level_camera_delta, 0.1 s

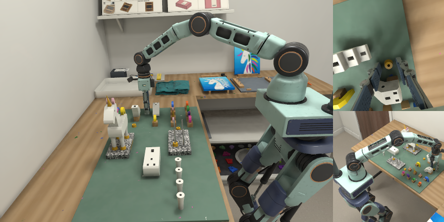R -130 512 1148, 0 100 0, 0 0 100, 40. Base. Camera 547, -2 42 91, 100 4 0

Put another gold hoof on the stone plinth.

R500503500500500500500
